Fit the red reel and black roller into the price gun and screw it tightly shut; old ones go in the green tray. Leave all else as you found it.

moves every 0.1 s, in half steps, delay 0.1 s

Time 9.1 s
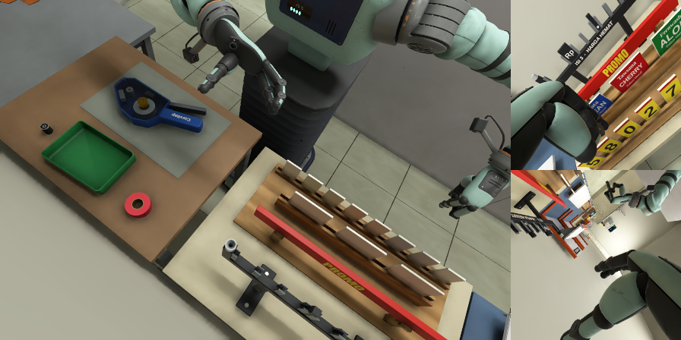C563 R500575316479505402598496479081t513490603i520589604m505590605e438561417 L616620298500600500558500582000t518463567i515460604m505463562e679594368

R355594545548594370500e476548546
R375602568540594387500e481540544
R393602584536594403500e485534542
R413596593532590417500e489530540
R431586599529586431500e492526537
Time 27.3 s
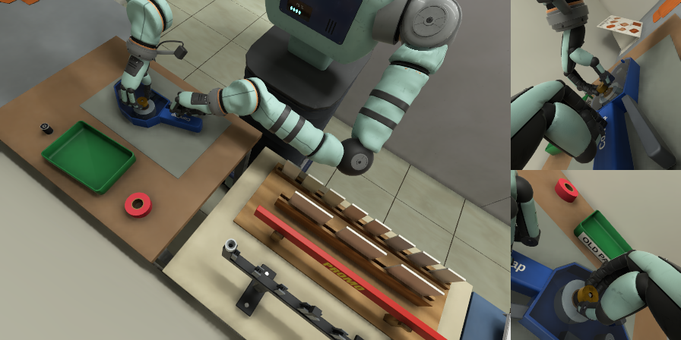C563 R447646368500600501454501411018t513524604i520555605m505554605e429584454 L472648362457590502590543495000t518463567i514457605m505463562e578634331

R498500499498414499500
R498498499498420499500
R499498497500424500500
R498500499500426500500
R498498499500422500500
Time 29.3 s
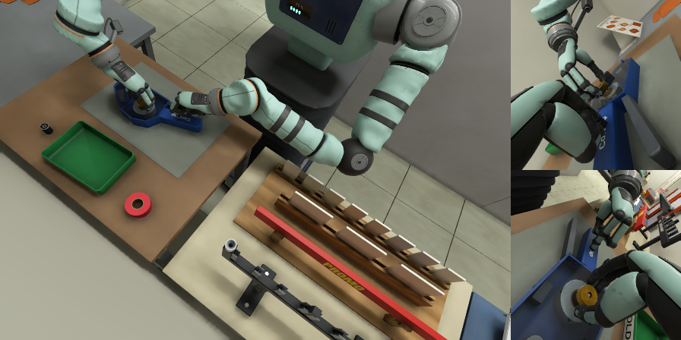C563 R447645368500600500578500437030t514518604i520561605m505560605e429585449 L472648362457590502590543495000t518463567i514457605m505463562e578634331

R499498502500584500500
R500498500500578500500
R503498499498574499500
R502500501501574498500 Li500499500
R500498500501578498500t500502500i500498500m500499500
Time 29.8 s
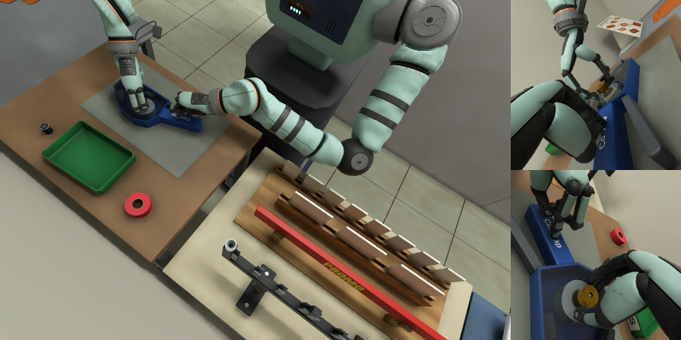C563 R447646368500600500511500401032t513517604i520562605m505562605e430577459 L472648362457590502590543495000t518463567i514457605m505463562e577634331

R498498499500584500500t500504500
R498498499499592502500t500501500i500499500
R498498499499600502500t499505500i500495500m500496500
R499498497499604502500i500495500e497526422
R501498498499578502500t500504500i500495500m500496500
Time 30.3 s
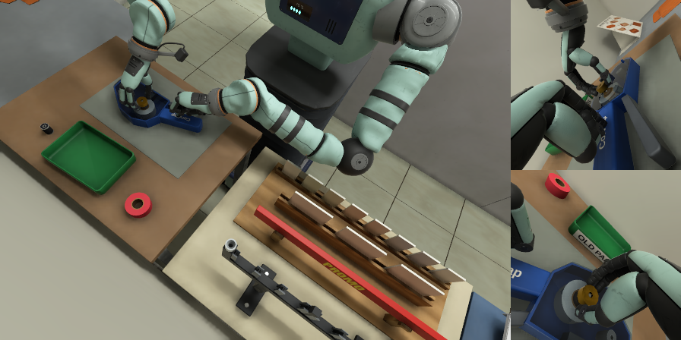C563 R447646368501600500431501428026t513520604i520558605m505559605e429583452 L472648362457590502590543495000t518463567i514457605m505463562e577634331

R500498500501542503500t500499500i500495500m500496500
R497500501502484501500t500499500m500496500
R497500501501428498500t500501500i500499500m500498500
R498498503501402498500t501507498i499498499
R499498502500398500500t501514496i499495498m500497498
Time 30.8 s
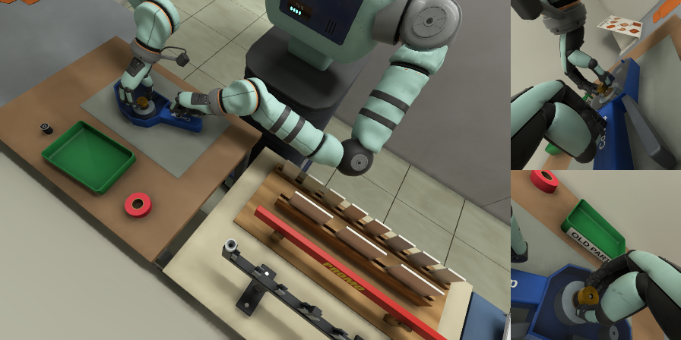C563 R447646368501600500437501422021t513521605i520555606m505555605e429584450 L472648362457590502590543495000t518463567i514457605m505463562e577634331

R500500500500404500500t501517495i499491497m500494497
R500498500498412499500t501514496i499490497
R498496499498420499500m500494498
R499498497497424501500i498490497
R499498497499424502500
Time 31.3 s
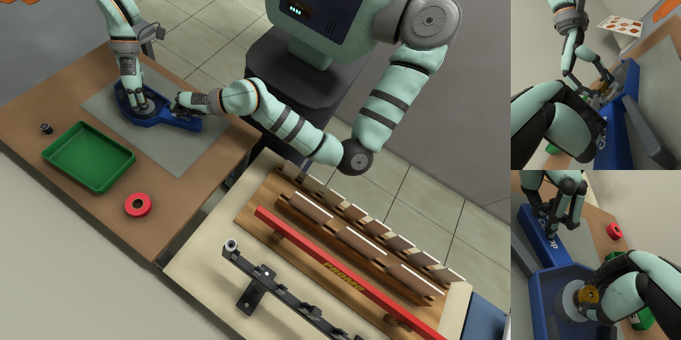C563 R447646368500600500517500401018t512524604i521555605m505554604e430577459 L471648362457590502590543495000t518463567i514457605m505463562e577634331

R499496497500422500500t502514496
R498498499500416500500
R501498498500410500500
R501498498500402500500
R501498498500396500500e503522419
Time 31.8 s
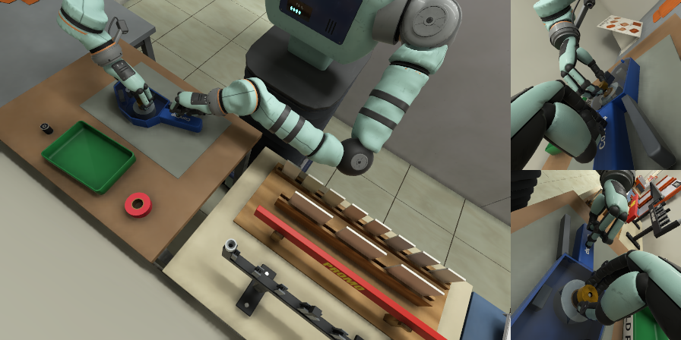C563 R447646368500600500582500443017t514524604i520555605m505553604e429584451 L471648362457590502590543495000t518463567i514457605m505463562e577634331

R500496500502392501500
R502496501501394503500t500512497i499491498m500497499
R500498500501420503500t500505499i500496499m500498499 Li500499500
R500498500501456503500t500499500i500501500m500501500
R499498502502514501500
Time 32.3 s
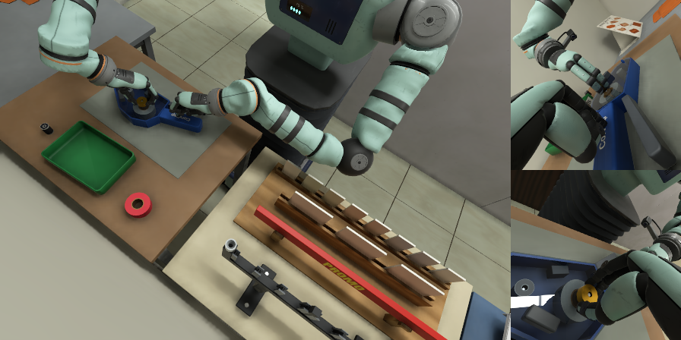C563 R447645368501600499597499525018t514523604i521556606m505553604e431588430 L471648362457590502590543495000t518463567i514457605m505463562e577634331

R499498502502572501500t500498500i499502500m500502500
R498498503502600501500t500498500i500502500m500503500e486488580
R496498502500606500500t500496500i500505500m500505500
R497500501500602500500t500495500i500505500m500506501
R499500502500598500500t499497500
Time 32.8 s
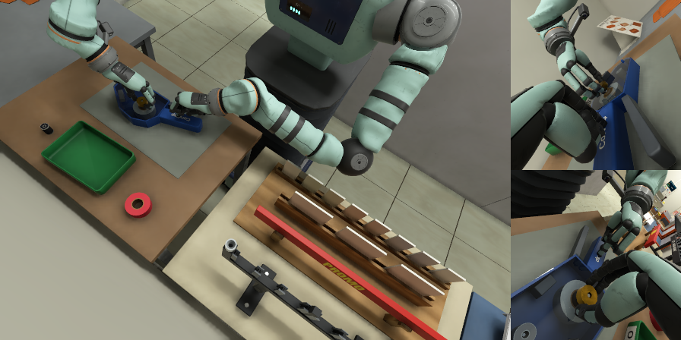C563 R447645368500600500588500453027t513519604i520559606m505558604e429586444 L471648362457590502590543495000t518463567i514457605m505463562e578634331

R499500502498592499500e503462555
R499498502498584499500m500502500
R500498500500578500500
R502500501500574500500
R502498501500574500500
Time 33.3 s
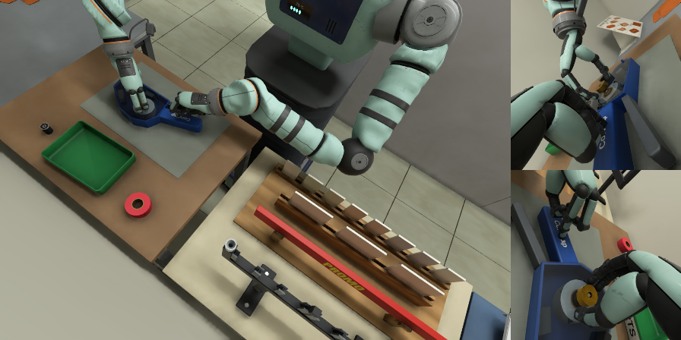C563 R447645368500600500525501403033t513517604i520562606m505562605e430577457 L471648362457590502590543495000t518463567i514457605m505463562e578634331

R502498501500578500500t500502500i500498500m500499500
R500498500498586499500t500504500i500497500 Li500500499
R499498497498594499500t500501500
R497498498500600500500t500504500i500494500m500495500
R498498499501602503500t500504500i500494500
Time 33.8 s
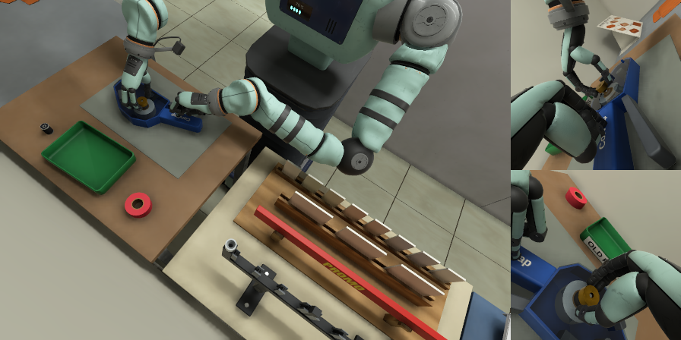C563 R447645368501600500447501416029t513519604i520560606m505561605e430579455 L471648362457590502590543495000t518463567i514457605m505463562e578634331

R501498498501578503500i500494500m500495500
R500498500502546501500t500501500m500495500
R499498502502522501500t500498500i500498499m500495500
Rt500504499i499496499m500499499
Rt501510498i499494498m500497498
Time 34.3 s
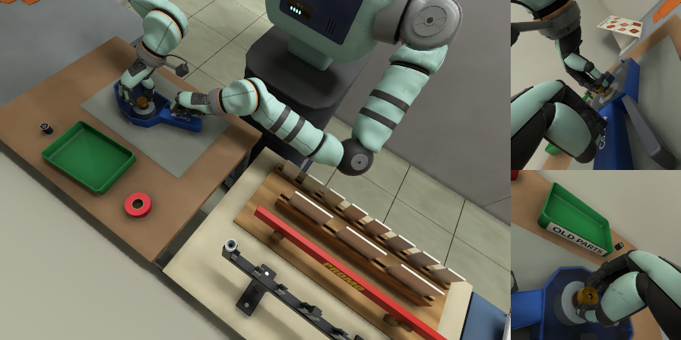C563 R447645368500600500412500452021t513521604i520554606m505555606e429584442 L471648362457590502590543495000t518463567i514457605m505463562e577634331

Rt501516496i499491497m500495497
R500498500500496500500i499491497m500493497
R498500499500464500500t501515495i498490497
R497500501501422498500m500493498e497480568
R499498502500400500500
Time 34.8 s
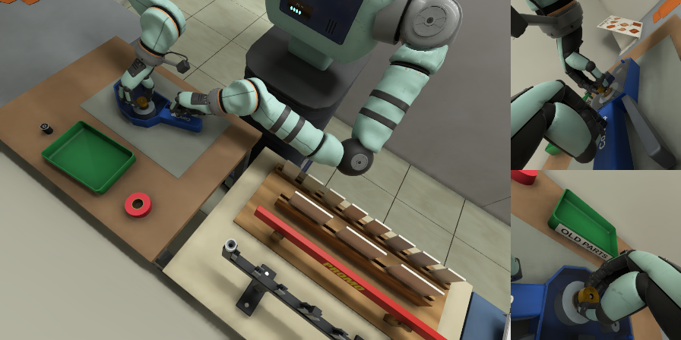C563 R447645368500600500423500436017t513524604i520553605m505555604e429584445 L471648362457590502590543495000t518463567i514457605m505463562e577634331

R499498502500398500500
R497500501498406499500
R497500501498412499500
R497498501500418500500
R497498498498424499500
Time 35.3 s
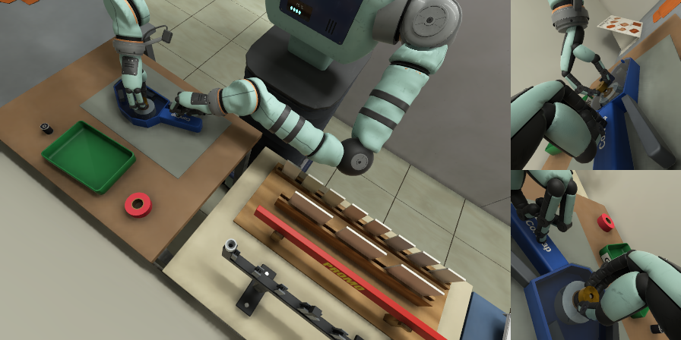C563 R447645368500600501503501400017t514524604i520553605m505555605e430577458 L471648362457590502590543495000t518463567i514457605m505463562e577634331

R495498497498426499500
R497498498500424500500
R497498498500416500500 Li500501499
R498498496499410497500t498515496
R499498497498402499500
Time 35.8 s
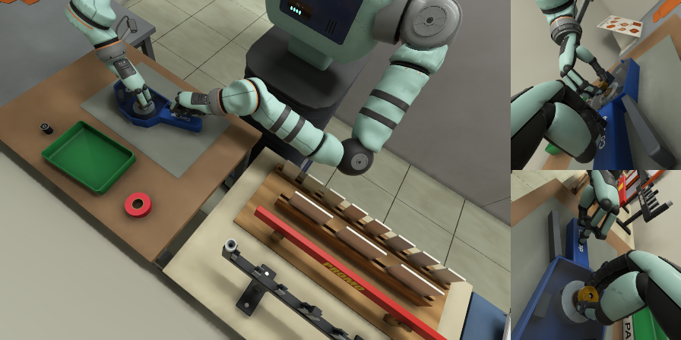C563 R447645368500600500571500429017t515524604i520553605m505554605e429580453 L471648362457590502590543495000t518463567i514457605m505463562e577634331

R499498497500396500500
R499498497500394500500e508516410
R500498496500394500500t498512496i499491497m500495498
R500498496500420500500t499505499i500496499m500498499
R500498496500456500500t500499500i500501500m500501500
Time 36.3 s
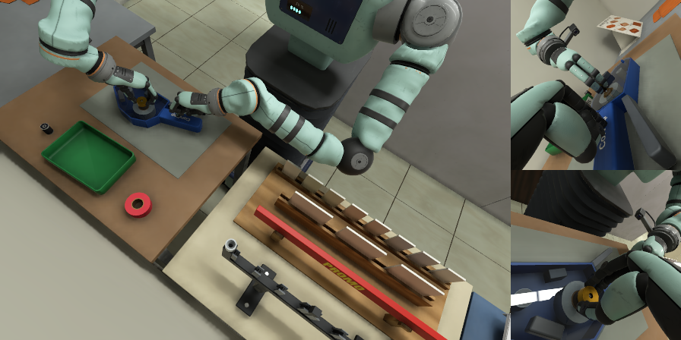C563 R447645368501600499598499517018t514524604i520553605m506554605e431586433 L471648362457590502590543495000t518463567i514457605m505463562e577634331

R501498498502516501500t500499500
R500500500502574501500t499498500i499502500m500502500
R499498502500600500500t499498500i499502500m500502500e486488580
R497498501500606500500t500496500i499504500m500504500
R498498499500604500500t500495500i500507500m500505500
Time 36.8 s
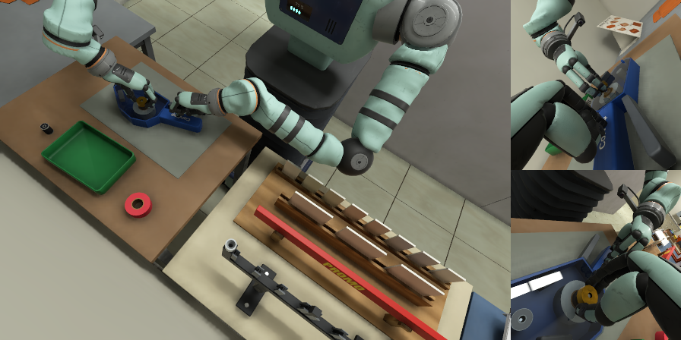C563 R447645368500600500596500471024t514521604i520557606m506557605e430586439 L471648362457590502590543495000t518463567i514457605m505463562e578634331

R500498500498598499500t499496500i500505500
R500498500498592499500t499498500e503462555
R500498500498584499500
R500498500498578499500
R502500501500574500500
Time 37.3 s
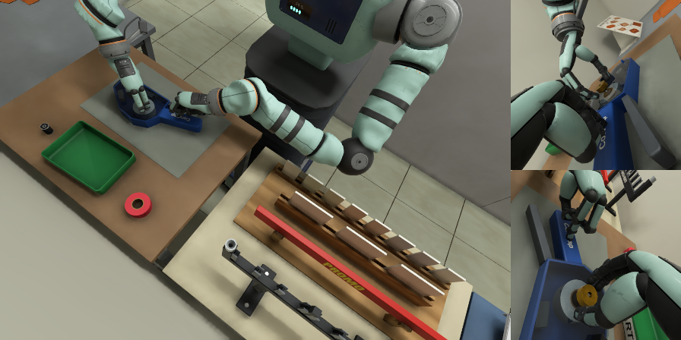C563 R447645368500600500538500408033t513517604i520562606m506562605e430577456 L471648362457590502590543495000t518463567i514457605m505463562e578634331

R502498501500574500500
R500498500500578500500t500502500i500498499m500498500
R498498499500586500500t500505499i500496499
R499498497498594499500t500501500i500498500m500499500
R499498497497600501500t500504500i500496500m500495500
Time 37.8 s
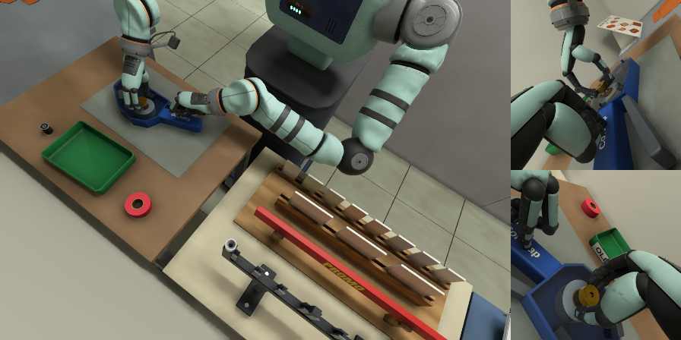C563 R447645369501600501463501407028t513519604i520560605m506560605e430576457 L471648362457590502590543495000t518463567i514457605m505463562e577634331

R498498499499602502500i500496500
R498496499501578503500t500504500i500495500m500495500e499514434
R500498500502542501500t500504500i500495500m500495500
R500500500502484501500t499500500i500499500m500499500
R499500502502428501500t501506499i500498499m500498499
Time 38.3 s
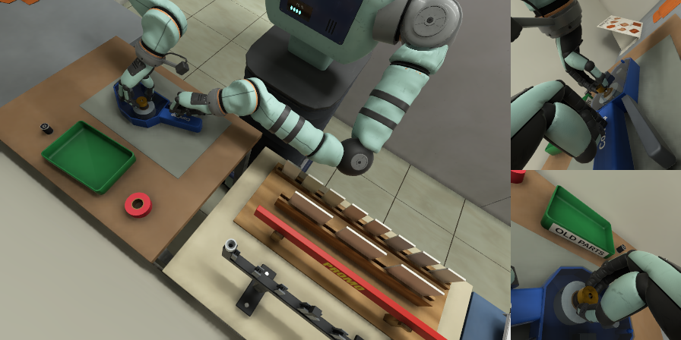C563 R447645368500600499414500449021t513522604i520555605m506555605e429582443 L471648362457590502590543495000t518463567i514457605m505463562e577634331

R499500502502402501500t501511497i499496498m500496498
R500498500500400500500t502515496i499493498m499493497
R500498500501406498500i499492498
R500498500499412497500t501514496i499490498m500492497
R498498499498420499500t501513496
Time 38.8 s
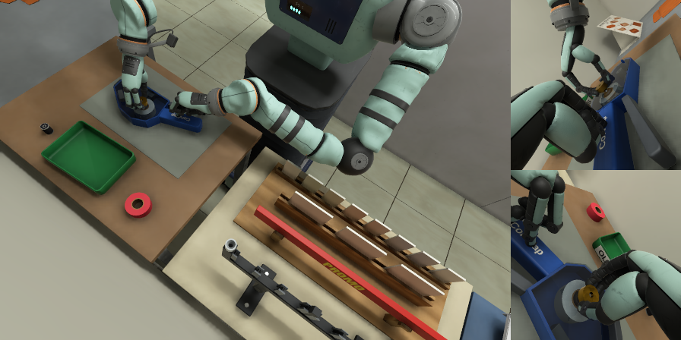C563 R447645369500600501487501401018t513525604i520556605m504555605e430577457 L471648362457590502590543495000t518463567i514457605m505463562e578634331

R498498499497426501500
R498498499499426502500
R499498497500422500500
R501498498500416500500
R501498498500408500500e496530451
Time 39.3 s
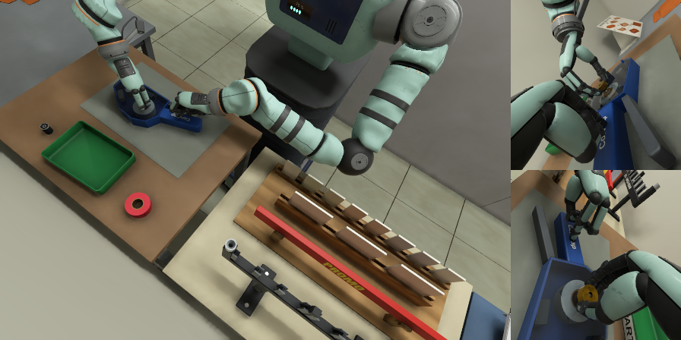C563 R447645368500600500557500418018t514524604i521555606m505554605e430577455 L471648362457590502590543495000t518463567i514457605m505463562e577634331

R501498498500402500500
R501496498500396500500
R503498499502392501500
R503498499501394503500t499512496i498493497m500494498e514510409
R501496498499420502500t500505499i499497499m500498499
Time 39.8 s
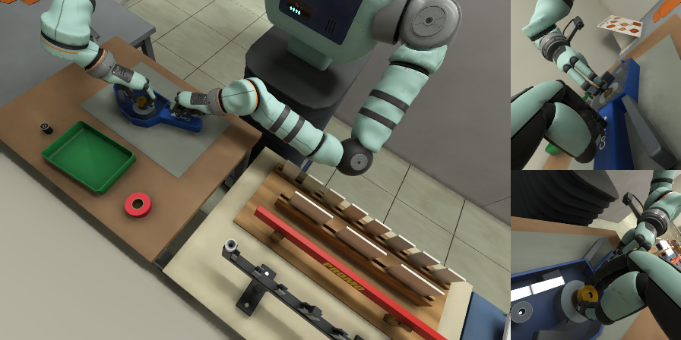C563 R447645368501600499600499500018t514524604i521555606m505553605e430585437 L471648362457590502590543495000t518463567i514457605m505463562e577634331

R500496500501456503500t500499500i500501500m500501500
R500498500502514501500i500501500m500501500
R499498502502572501500t499499500i500501500m500502500
R498498503502600501500t499498500i500502500m500503500
R498500503500606500500t500496500i500505500m500505500e490480585
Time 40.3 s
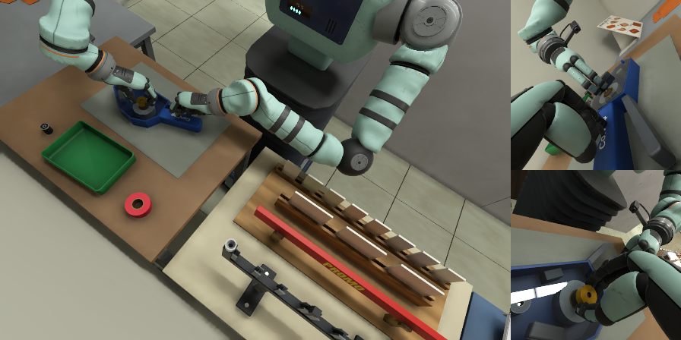C563 R447645368500600500600500492022t514521604i520557605m505555605e430585434 L471648362457590502590543495000t518463567i514457605m505463562e577634331

R499500502500604500500t500494500i500506500m500506500
R500498500500598500500t499496500i500504500
R500498500500592500500t499498500
R499500502500584500500
R502498501498578499500
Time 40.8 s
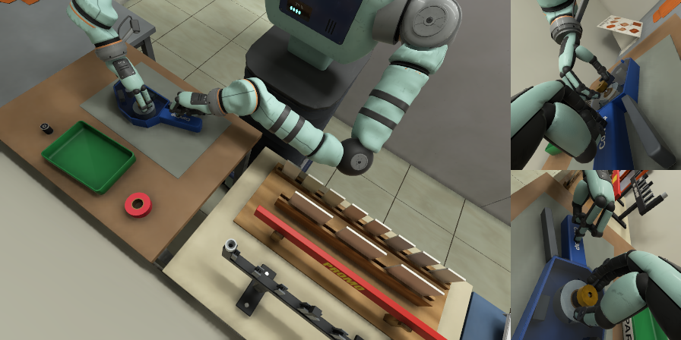C563 R447645368499600501552501414033t513516604i521562605m505562605e429578454 L471648362457590502590543495000t518463567i514457605m505463562e577634331

R502498501498574499500
R502498501500574500500
R502498501500578500500t500502500i499498500m500499500
R499498497498586499500t500504500
R499498497498594499500t500502500i500498500
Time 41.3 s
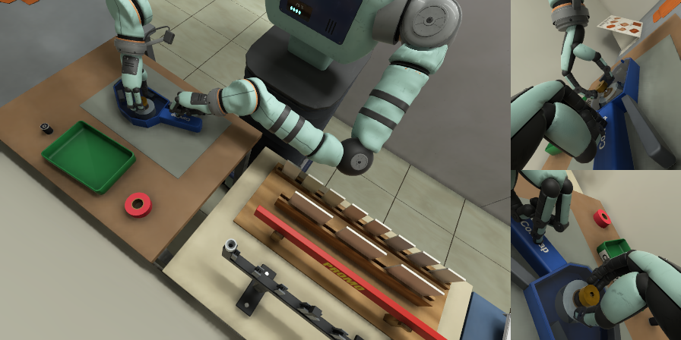C563 R447645369500600501481501402032t513517604i520562605m505561605e430574457 L471648362457590502590543495000t518463567i514457605m505463562e577634331

R499498497500600500500t500505500i500494500m500496500e494522443
R499498497501602503500m500496500
R498496499501578503500t500504500i500494500m500496500
R500498500501546503500t500504500i500495500m500496500
R500498500502522501500t500499500i500498500m500496500
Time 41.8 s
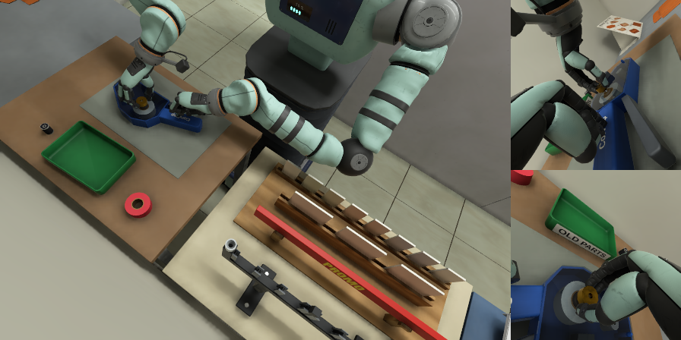C563 R447645368500600499415500447022t513521605i520555606m505557605e429580443 L471648362457590502590543495000t518463567i514457605m505463562e577634331

Rt500501499i500498499m500499500
Rt500508498i499495498m500498499
Rt501515496i499493498m500496498
Rt501517495i499491497m500494497
hold
R497500501m500494498
hold
